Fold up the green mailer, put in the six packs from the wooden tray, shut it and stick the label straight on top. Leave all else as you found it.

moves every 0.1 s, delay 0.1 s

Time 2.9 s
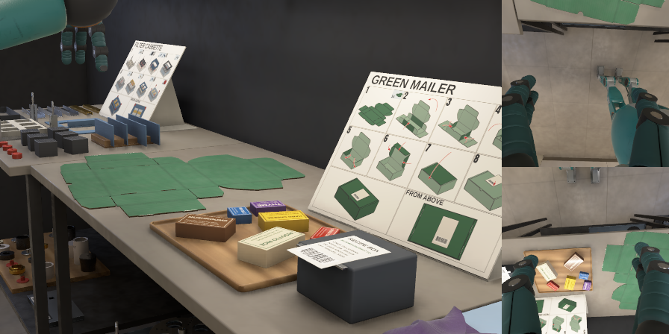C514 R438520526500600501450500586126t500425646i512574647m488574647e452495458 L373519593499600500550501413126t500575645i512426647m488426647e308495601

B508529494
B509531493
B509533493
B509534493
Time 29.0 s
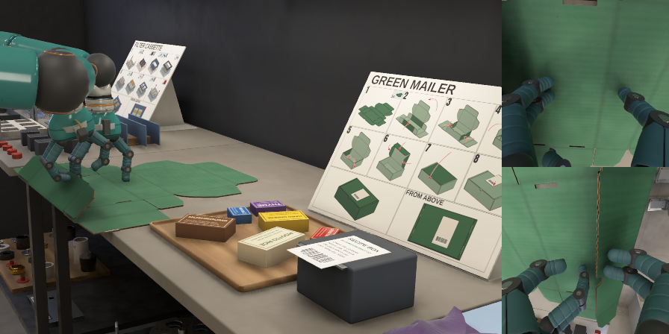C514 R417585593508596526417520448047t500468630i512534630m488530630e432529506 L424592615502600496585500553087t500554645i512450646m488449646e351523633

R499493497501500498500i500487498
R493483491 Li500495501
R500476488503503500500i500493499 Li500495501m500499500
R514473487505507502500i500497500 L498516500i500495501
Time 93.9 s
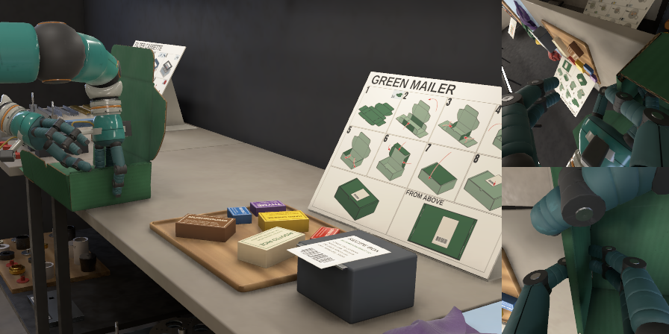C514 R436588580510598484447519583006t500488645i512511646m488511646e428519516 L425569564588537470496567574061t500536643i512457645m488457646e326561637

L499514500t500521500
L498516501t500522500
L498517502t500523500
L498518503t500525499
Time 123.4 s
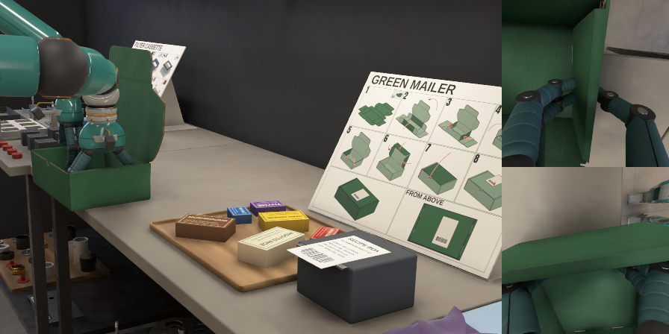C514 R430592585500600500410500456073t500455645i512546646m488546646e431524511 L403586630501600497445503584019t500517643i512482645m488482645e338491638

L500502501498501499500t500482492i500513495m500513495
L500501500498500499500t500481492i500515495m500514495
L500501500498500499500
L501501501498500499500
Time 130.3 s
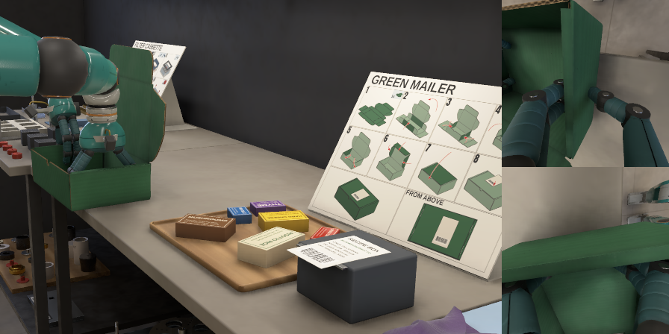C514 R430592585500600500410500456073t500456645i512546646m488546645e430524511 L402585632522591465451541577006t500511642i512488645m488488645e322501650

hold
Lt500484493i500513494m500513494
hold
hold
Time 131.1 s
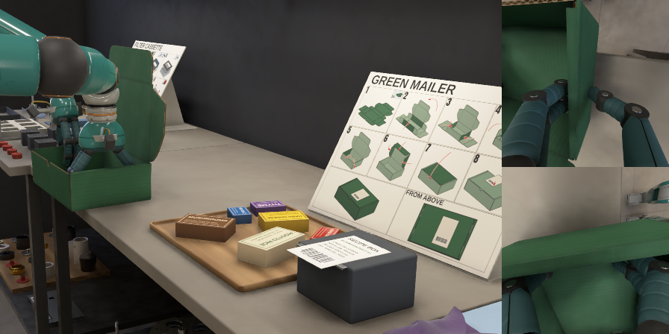C514 R430591585500600500410500456074t500454645i512545646m488545646e430523511 L402586631512597479448524582004t500510643i512489645m488489644e329496645

R499442495501505502500t500505500i500496501m500496501 L501508498522500514500e541490467
R502454491501510504500t500501500i500499500m500499500 L500510499517500512500t500482492i500511496m500511496
R508470485503518507500m500499500 L500512500515500511500e527507478
R513485480504525510500t500498500m500501500 L499515500515500510500e525513481
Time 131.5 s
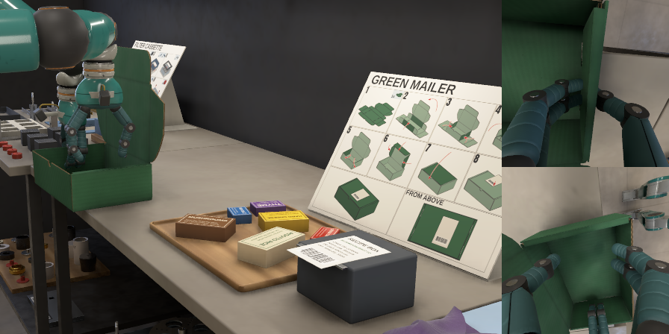C514 R429568583498600501407498463069t500457646i512543647m488543647e432512507 L403587630493599511446487583004t500512644i512491643m488491643e345489632

R515492477504528511500 L499517500515500510500t500481490i500511496m500511497e525516481
R515492477504528511500t500499500i500501500m500501500 L499517500514500510500e524519482
R515491477505528511500t500499500 L498513501509500507500
R514490477505529511500t500499500m500501500
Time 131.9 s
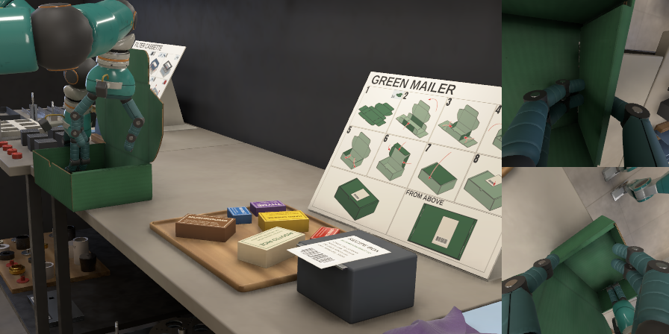C514 R435562573485598512401485502072t500455645i512544646m488544647e437512492 L404589630480593532450462578005t500514645i512492643m488492643e355494623

R513491477505529511500t500499500e503499459
R514492477505528511500t500499500i500501500m500501500e501498458
R514492477505528511500t500499500m500501500
R514493477504528511500t500499500i500501500
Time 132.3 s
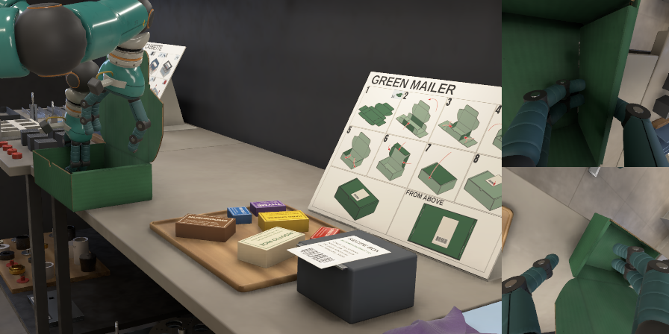C514 R440558564478594526412470537073t500454645i512544646m488544647e438512474 L404589630479592534450460577005t500515645i512493642m488492643e356494622

R514490477504528510500t500499500i500501500m500501500
R512492478504526510500
R508495487503516506500
hold
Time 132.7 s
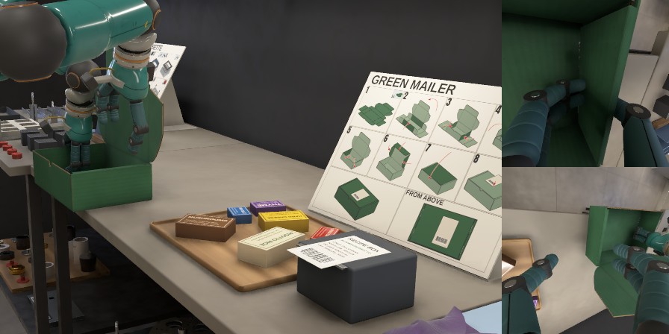C514 R445554554479588542441454566075t500454646i512545646m488545647e436511456 L404589630479592534450460577005t500515645i512493642m488493643e356494622

hold
R500501502500500500500
hold
hold
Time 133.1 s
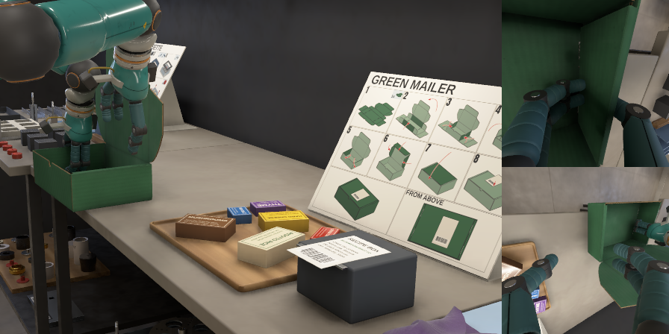C514 R446553552480586546449451571075t500453646i512545646m488545647e435511454 L404589630479592534450460577005t500515645i512493642m488493643e356494622

hold
hold
R501500501
R502499502
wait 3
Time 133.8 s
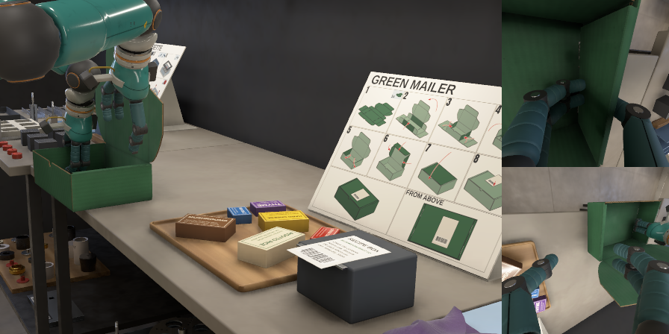C514 R447553552480586546449451571075t500453646i512545646m488545647e435511455 L404589630479592534450460577005t500515645i512493642m488493643e356494622

R519501485t500492500i500508500m500509500 L498508503
R534501472t500485500i500517500m500517500e496498486 L499505502
R526501478t500484500i500516500m500516500 L500502501501500501500
R509500493 L502500499
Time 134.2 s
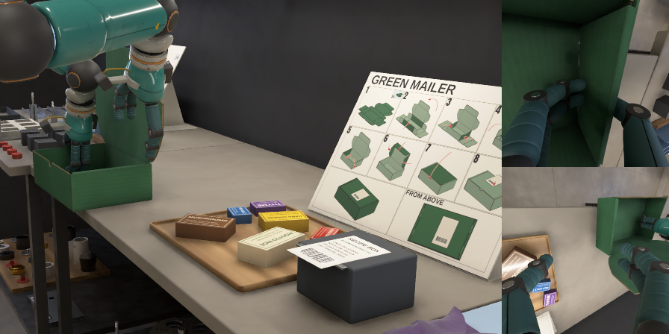C514 R455553544480586546449450571097t500443646i512557647m488557647e434511451 L404589630478592534450460577005t500515645i512492643m488492643e356494622

L509500493
Ri500501500 L515501488
L518502484500500501500
L518502485
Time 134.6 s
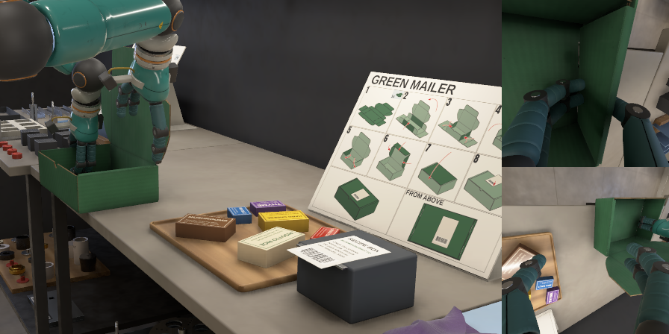C514 R456553544480586546449451571110t500436646i512563647m488563647e434511451 L408588627478592534450460577005t500514645i512492643m488492644e359496620

L511502491
hold
L500502500
hold
hold
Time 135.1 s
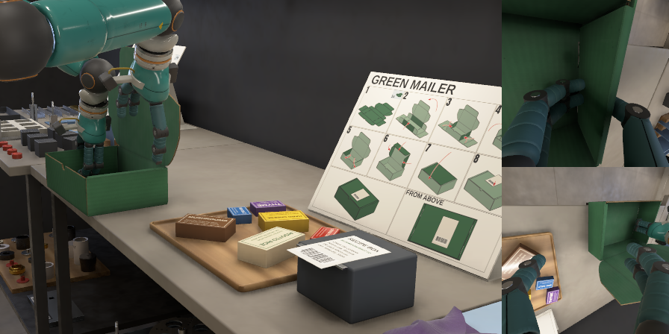C514 R456553544480586546449451571110t500436646i512563647m488563647e434511451 L413589622479592533450460577005t500514645i512492643m488492644e362499616

hold
R500502500
R500502499
hold
hold
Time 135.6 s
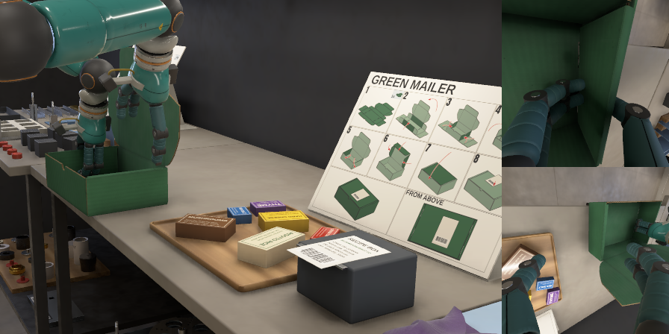C514 R456553544480586546449451571110t500436646i512563647m488563647e434511450 L413589622479592533450460577005t500514645i512492643m488492644e362499616

Li500511495m500511495
hold
B503501500
B514504498
B528509497
B541513496
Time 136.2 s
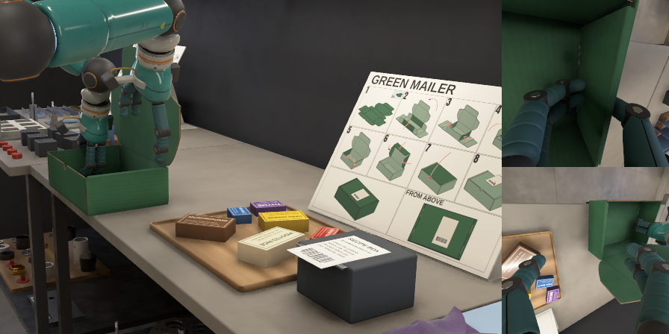C514 R458553545481586547449450571110t500436646i512563647m488563647e435511452 L415588624479592534451460577005t500514645i512492643m488491643e364499618

R503504505499500501500 B550515495
R502502503 B554517494
B554517493
B549515494
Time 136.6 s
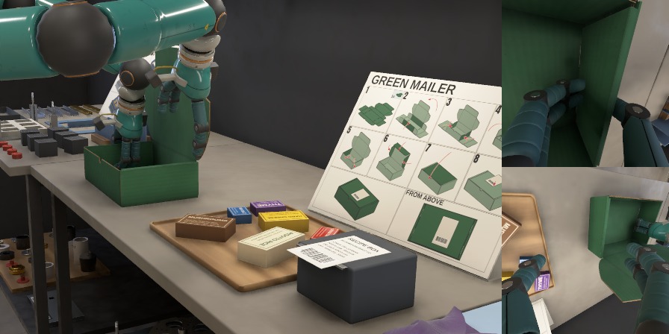C514 R474554562481587546451451572110t500436646i512563647m488563647e448511467 L432589641479592534452460579006t500514645i512492643m488491643e379499633

B541512495
B529509497
B514505498
hold
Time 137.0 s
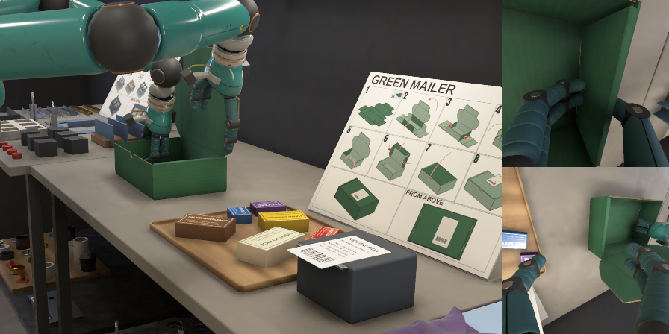C514 R486554573481587546452451573110t500436646i512563647m488563647e460511480 L446589653479592534454460579005t500514645i512492643m488491643e393499647

hold
hold
hold
hold
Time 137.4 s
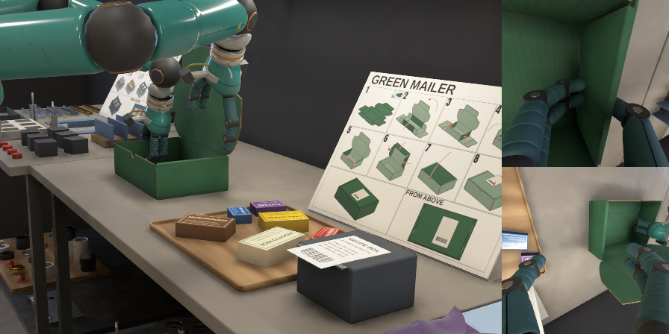C514 R485553572481586547452451572110t500436646i512563647m488563647e460511480 L445589652480592534453460579005t500514645i512492643m488491643e394499648

hold
hold
R508504479495511501500i500501500 L500500500500500500500
R516507459490523502500t500499500m500501500
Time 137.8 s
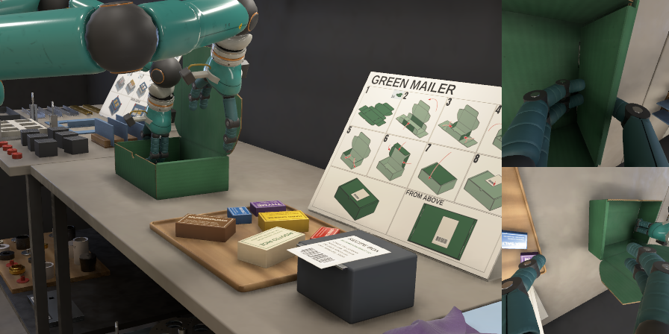C514 R486554572482587546454451574110t500436646i512563647m488563647e460511480 L445589652480592534453461579005t500514645i512492643m488491643e394499648

R519508451488527503500i500501500
R518509451488527503500t500499500i500501500m500502500 Lt500484493i500509497m500509497
R518509451488527503500t500499500i500501500 Lt500495498i500503499m500503499
R519509452488527503500t500499500i500502500 L500501500t500501500i500499500m500499500
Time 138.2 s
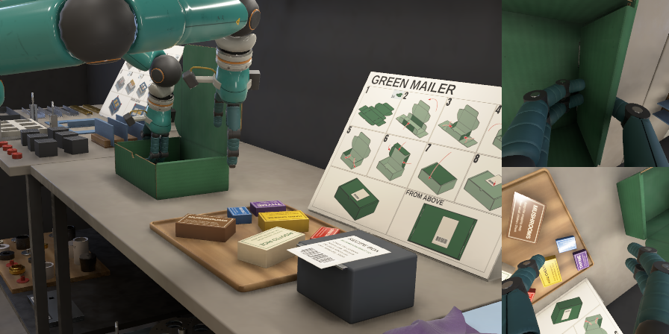C514 R493557553493593537485463592113t500435646i512564647m488564647e455507469 L445589652480592533453461579006t500514645i512492643m488491643e393499648

R520509452488527503500t500499500i500501500e491492488 L499503501498501499500t500502500i500498500m500498500
R519509452488526503500t500499500i500501500m500501500e493493491 L499505502496502497500t500499499i500499500m500499500
R519508453488526503500e495496494 L499498502495501497500t500500499i500499500m500499500
R519510453487526503500t500499500i500501500m500501500e498500497 L499487501494500497500t500503499i500496500m500496500
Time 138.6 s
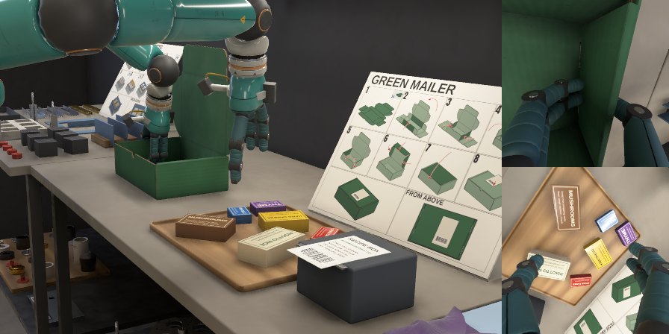C514 R503562528501598518531482593116t500433645i512566647m488566647e451504463 L445590653483594530454465582009t500516645i512490643m488490643e392498650

R519508452487527503500m500501500e499499499 L500474501493500495500t500511500i500486502m500487502
R517509455488525503500 L499469501491500495500t500507500i500490502m500492502
R511504473493515501500 L500463502490500494500t500509501i500487503m500488503
R503503492 L495466504490499495500t500504501i500493502
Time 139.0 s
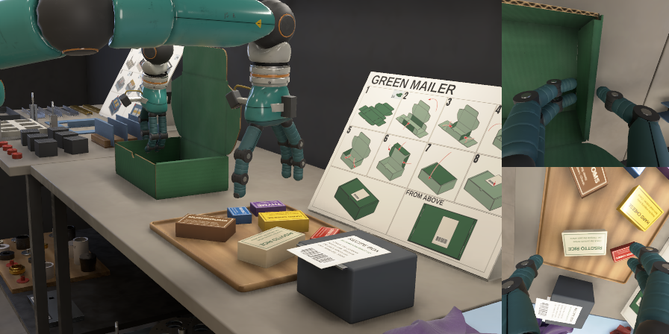C514 R511565508500600501564499577118t500432645i512567647m488567647e450504463 L445578653490598519452479585027t500524645i512480645m488480645e386492657

L478469517490493495500t500507501i500491501m500490501e462480527
L461472530490489494500t500505500e445478535
L459475534488491491500
L467478530485495489500t500499500i500501500m500501500
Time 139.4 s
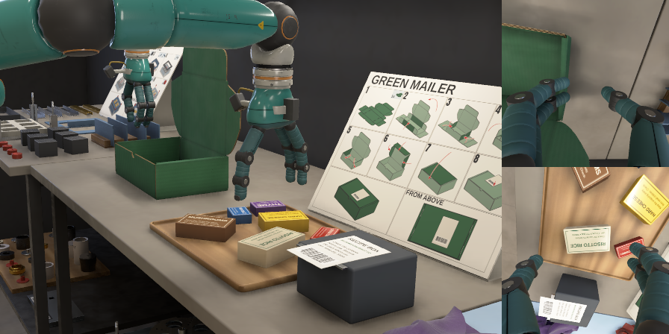C514 R511565507500600500565500576118t500432645i512567647m488567647e450504463 L433564661499600503442497581044t500531646i512470646m488470647e368483669

L479481525482502486500t500493499i500505499m500505499
L489485521480508482500t500497500i500503500m500503500
L493486520480510481500t500495500i500504500m500505500e460518517
L494486519481509482500t500499500i500501500m500501500
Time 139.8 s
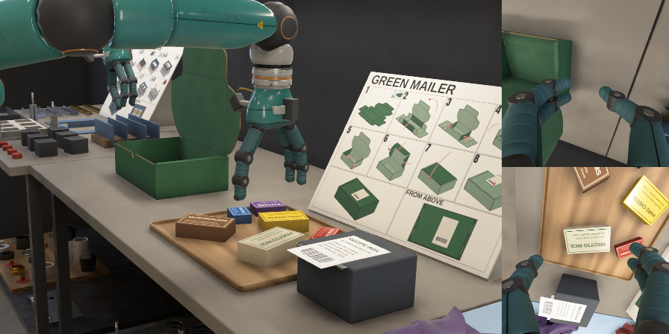C514 R511566507500600500565500576118t500432645i512567647m488567647e450504463 L426556672521594475450533580037t500527645i512473646m488473646e342486683

L497491512488505489500t500492498i500505499m500506499
L499498505496502496500t500498500i500502500m500502500
L501500500t500495499i500503499m500504499
Lt500490497i500508498m500509498
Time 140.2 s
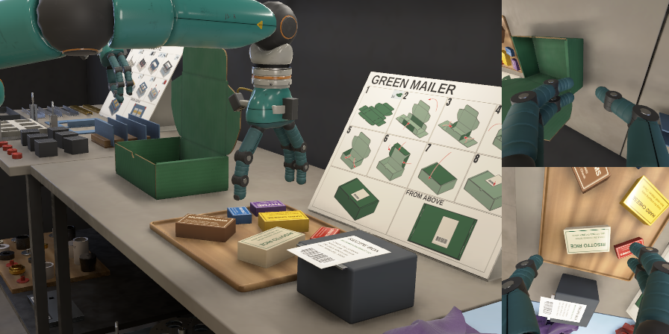C514 R511565507500600500565500576118t500432645i512567647m488567647e450504463 L425553676532586460461550577029t500523645i512477646m488477646e334491686

Lt500499500i500501500m500501500
R500500500 Lt500505502i500498502m500497502
R500499499 L499500499m500495502
L498500499i500498501
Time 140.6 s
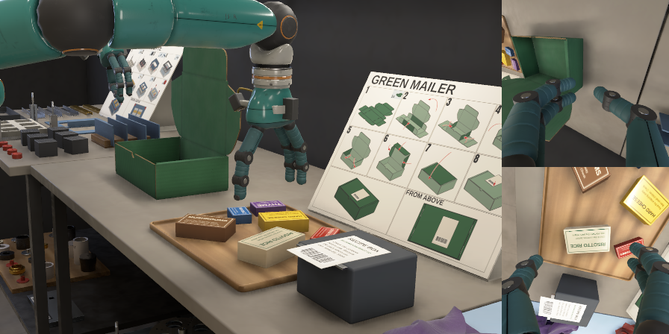C514 R511565507500600500565500576118t500432645i512567647m488567647e450504463 L425553676531586460461550577026t500522645i512478646m488479647e334492686

Lm500499500
hold
hold
R499513502
R498527504m500499500
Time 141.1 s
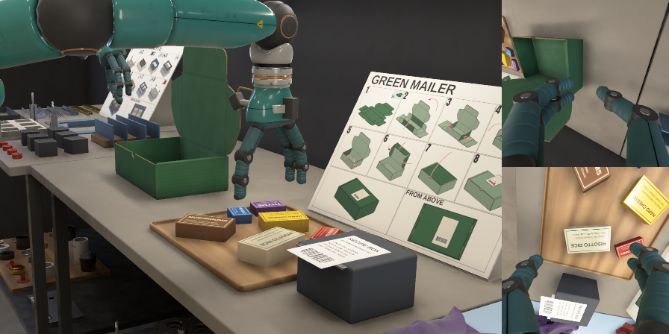C514 R511565507500600500565500576118t500432645i512567647m488567647e450504463 L424553675531586460461550577030t500524646i512477647m488477647e333491686

R497532505
R497531505500499500500
R498532503
R499532501t500504500i500496500m500496500
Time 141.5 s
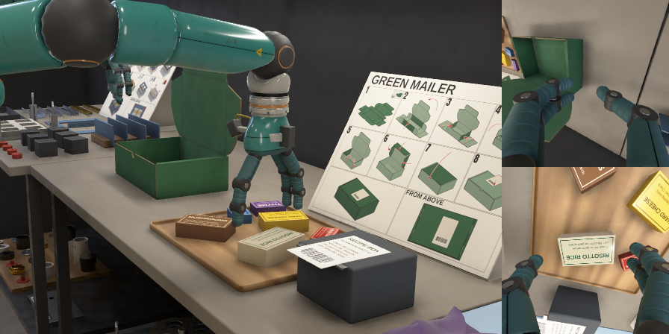C514 R510576509500600500565500576117t500432645i512567647m488566647e451508463 L424553675531586460461550577030t500524646i512477647m488477647e333491686

R500525500t500503501i500498501m500498501
R500516500t500507501i500495501m500496501
R500508499t500499500i500499500m500500499
Rt500503500i500496500m500497500
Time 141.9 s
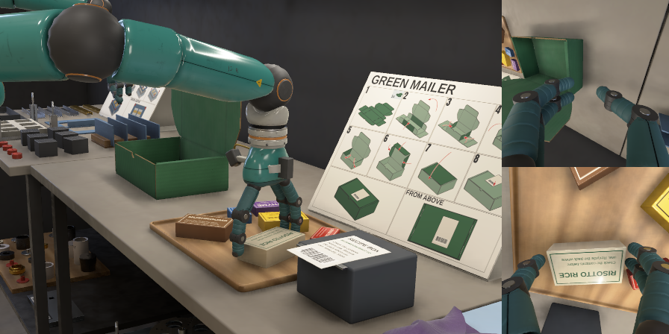C514 R510588509500600500564500576112t500435646i512565647m488564647e453512464 L424553675531586460461550577030t500524646i512477647m488477647e333491686

R500500500t500500499i500499499m500500499
Rt500502500i500499500m500499500
Ri500498500m500498500
Rt500509500i500490500m500490500
Rt500502500i500498500m500498500
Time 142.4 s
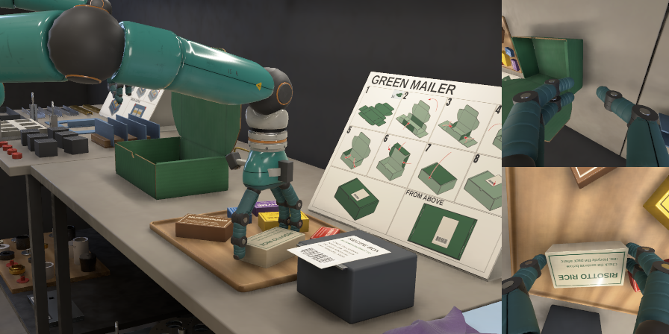C514 R510589509500600500564500576105t500438646i512560647m488560647e453512464 L424553675531586460461550577030t500524646i512477647m488477647e333491686

Rt500506501i500497501m500497501
Rt500510501i500493501m500494501
R500498500m500492501
R500489500t500510500i500492500m500492500
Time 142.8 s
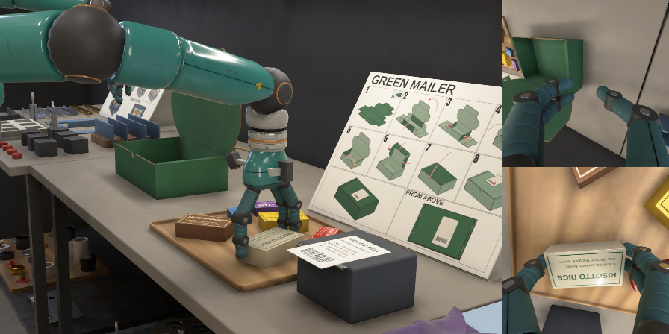C514 R509589509500600500564500576096t500443646i512556647m488557647e453512464 L424553675531586460461550577030t500524646i512477647m488477647e333491686

R500477501t500511500i500491500m500491500
R500462501 L500500500
R500454500e496482498
R500468500
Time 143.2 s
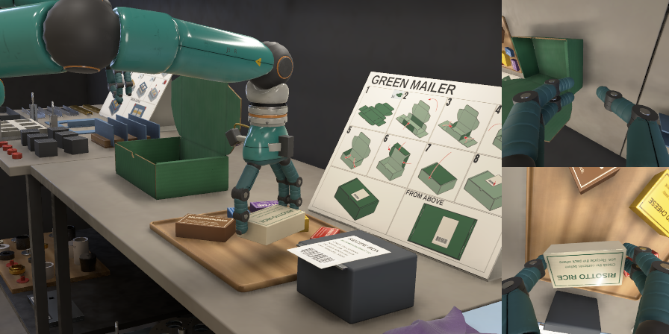C514 R510577510500600500564500576095t500443646i512556647m488556647e452509463 L424553675531586460461550577030t500524646i512477647m488477647e333491686

R500490500
hold
hold
R487497526500502500500
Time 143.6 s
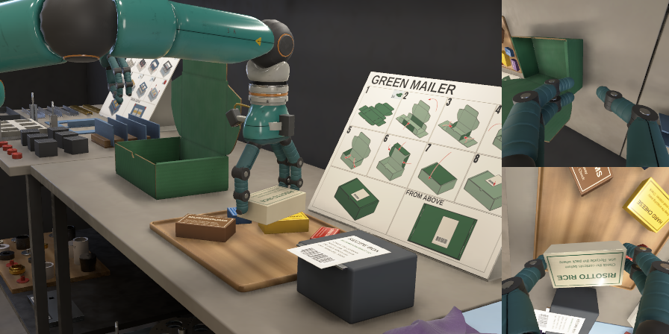C514 R510572509500600500564500576095t500443646i512556647m488556647e451506463 L424553675531586460461550577030t500524646i512477647m488477647e333492686

R473495552500504500500
R468494562500505500500
R468494560499505500500e514500526
R468494560500505500500e515500530
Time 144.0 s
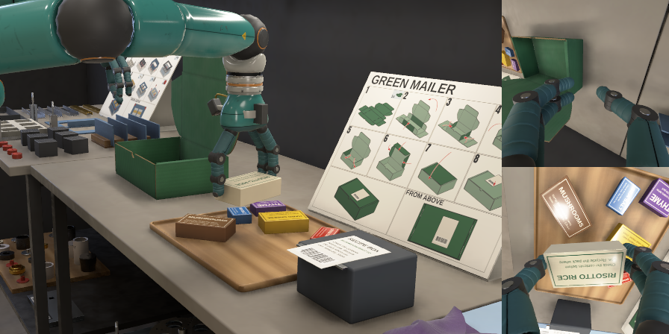C514 R499570531500600500569500572095t500443646i512556647m488556647e454507468 L424553675531586460461550577030t500524646i512477647m488477647e333492686

R469494560500505500500e515501534
R469496560500505500500e515503539
R470494561501505500500e513502543
R470496560501505501500e511503548
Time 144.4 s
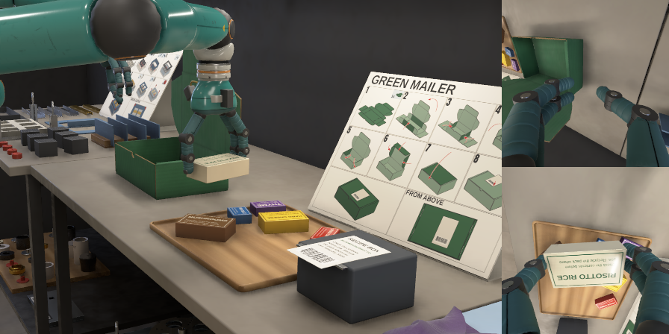C514 R485568557501600500574500567095t500443646i512556647m488556647e461507484 L424553675531586460461550577030t500524646i512477647m488477647e333492686

R471498560500505500500e509503552
R471499562500505500500e505503556
R471500562500505500500e501503558
R472498562501505500500e495501559
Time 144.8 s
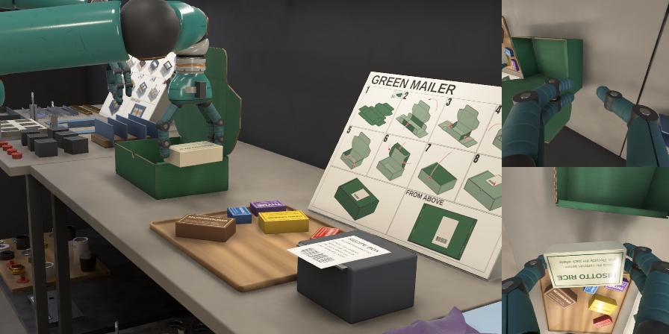C514 R472567584500600500579500561095t500443646i512556647m488556647e465509507 L424553675531586460461550577030t500524646i512477647m488477647e334492686

R472501561500505500500e490503559
R473499561501505499500e485501560
R472500561501505500500e480502560
R472499562501505500500e473501560
